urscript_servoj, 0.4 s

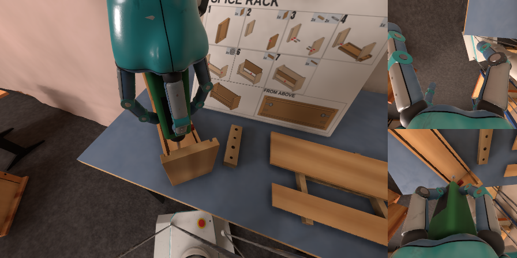R joints 93 20 -89 112 88 -74 -85, 285 11 175, -1 0 -100, -97 -25 0, 35, tips 0 -23 122, 24 0 122, 0 25 122, -24 0 122. L joints 82 93 -93 140 -93 68 -2, 299 337 206, 2 0 -100, 42 -91 1, 112, tips 0 63 123, 96 0 109, 0 -63 124, -95 0 109. Torso joints 519. Base. Head -5 52. Camera 150 -7 306, 61 -5 -79, -9 -100 0
servoj([1.6276, 0.3515, -1.5467, 1.9592, 1.5284, -1.2922, -1.4755]) # right
rq_move(185) # right
set_thumb([0.000, -0.023, 0.122]) # right
set_index([0.024, 0.000, 0.122]) # right
set_middle([0.000, 0.025, 0.122]) # right
set_ring([-0.024, 0.000, 0.122]) # right
servoj([1.4261, 1.6216, -1.6156, 2.4442, -1.6303, 1.1922, -0.0278]) # left
rq_move(28) # left
set_thumb([0.000, 0.063, 0.123]) # left
set_index([0.096, 0.000, 0.109]) # left
set_middle([0.000, -0.063, 0.124]) # left
set_ring([-0.095, 0.000, 0.109]) # left
set_torso([0.519])
set_base([0.000, 0.000, 0.0000])
set_head([-0.0889, 0.9069])

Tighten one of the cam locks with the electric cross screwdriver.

servoj([1.6118, 0.3451, -1.5658, 1.9526, 1.5095, -1.2821, -1.4767]) # right
rq_move(214) # right
set_thumb([0.000, 0.009, 0.100]) # right
set_index([-0.019, 0.001, 0.087]) # right
set_middle([0.000, -0.019, 0.087]) # right
set_ring([0.019, 0.001, 0.088]) # right
servoj([1.4271, 1.6206, -1.6149, 2.4418, -1.6275, 1.1933, -0.0297]) # left
rq_move(27) # left
set_middle([0.000, -0.064, 0.124]) # left
set_ring([-0.097, 0.000, 0.108]) # left
set_base([0.000, 0.000, -0.0001])
set_head([-0.0909, 0.9082])
